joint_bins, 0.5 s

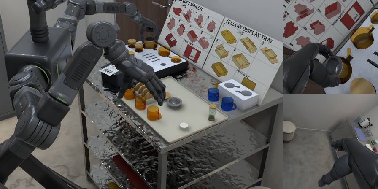R joints 110 63 -58 99 -96 107 -148, 428 -356 415, 0 0 -100, 100 0 0, 96, tips 15 -12 123, 21 106 124, 4 106 125, -13 107 122, -28 104 102. L joints 79 99 -91 66 107 -38 -16, 338 769 90, 7 5 -100, -92 -39 -8, 67, tips 15 -6 124, 24 -88 125, 6 -88 126, -10 -41 61, -22 -40 55. Torso joints 307. Base. Camera 550 -1325 1036, -10 84 -53, 99 12 0

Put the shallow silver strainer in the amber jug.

128 128 128 128 128 128 128 255 128 128 128 128 128 128 128 128 128 128 128 128 128 128 128 138 137 138 163 87 115 170 213 128 132 128 128 124 128 128 124 128 128 128 131 128 128 131 128 128 128 128
